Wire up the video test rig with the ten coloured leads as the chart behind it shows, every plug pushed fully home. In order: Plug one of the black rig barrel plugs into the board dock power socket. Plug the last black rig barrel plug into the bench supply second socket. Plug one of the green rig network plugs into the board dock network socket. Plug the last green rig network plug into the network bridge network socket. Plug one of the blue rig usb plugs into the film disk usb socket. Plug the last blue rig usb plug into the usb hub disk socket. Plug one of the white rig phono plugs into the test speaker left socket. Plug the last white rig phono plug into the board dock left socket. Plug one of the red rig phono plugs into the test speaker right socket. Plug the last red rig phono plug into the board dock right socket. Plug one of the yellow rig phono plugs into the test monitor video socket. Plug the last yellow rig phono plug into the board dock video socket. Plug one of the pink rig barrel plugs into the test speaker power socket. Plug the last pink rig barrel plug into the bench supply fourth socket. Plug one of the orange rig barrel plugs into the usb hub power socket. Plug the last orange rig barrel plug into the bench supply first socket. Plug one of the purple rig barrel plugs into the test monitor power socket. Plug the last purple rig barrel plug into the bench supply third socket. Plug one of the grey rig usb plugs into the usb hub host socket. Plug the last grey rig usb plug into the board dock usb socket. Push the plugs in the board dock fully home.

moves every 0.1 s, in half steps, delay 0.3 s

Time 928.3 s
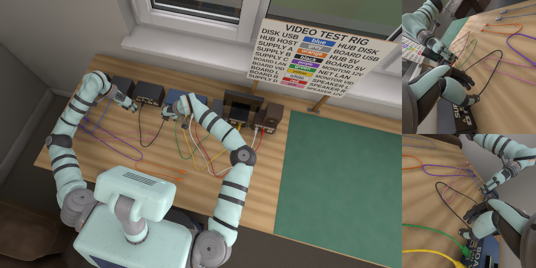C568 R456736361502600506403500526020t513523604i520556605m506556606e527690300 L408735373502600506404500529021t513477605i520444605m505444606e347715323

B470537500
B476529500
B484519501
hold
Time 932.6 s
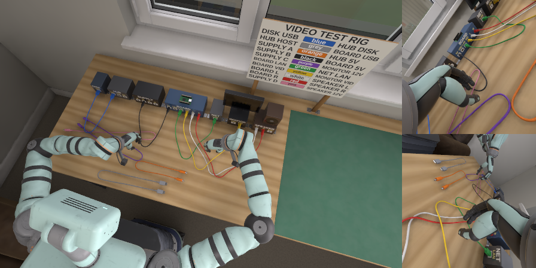C568 R511736326502600506403500526020t513523604i520556605m506556606e542689248 L423742335500600500448500414021t513477605i520444605m505444606e338714319

L496536486t500496499m500503499
L496532491t501490497i499505499m500505498
L497526495t500501500i500501500m500499500
L499520498m500498501
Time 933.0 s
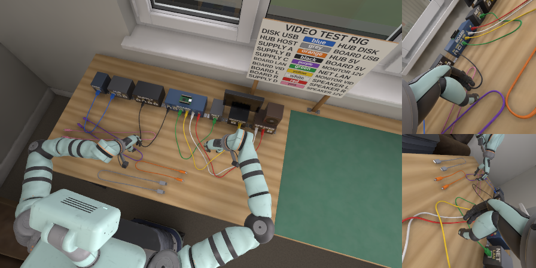C568 R511736326502600506403500526020t513523604i520556605m506556606e542689248 L423749333500600500448500414015t513474604i520446605m505447605e337719318

L499514498m500497501
hold
hold
hold
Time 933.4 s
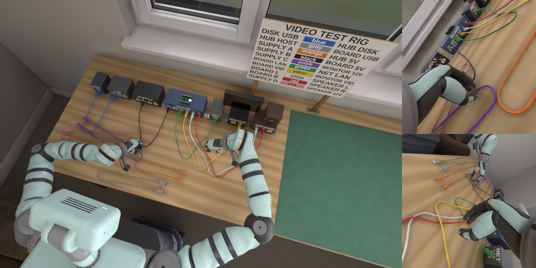C568 R510736326502600506403500526020t513523604i520556605m506556606e542689248 L422755332500600500448500414013t513473604i520447605m505447605e336722317

Lt500497500i500504500m500505500
hold
Lt500496500i500504500
Lt500497500i500505500m500505500
Lt500497500i500505500m500505500
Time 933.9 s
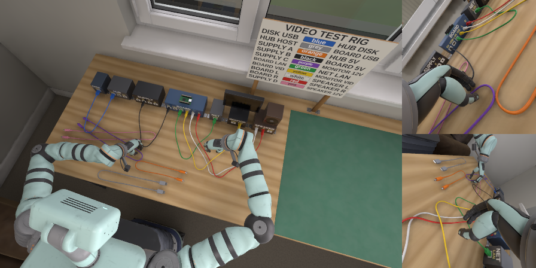C568 R511736326502600506403500526020t513523604i520556605m506556606e542689248 L422755332500600500448500414012t513473604i520448605m505449605e336722317

Lt500497500i500505500m500505500
Lt500497501i500506500m500505500
Lt500497500i500506499m500505500
Lt500496500i500507498m500505500
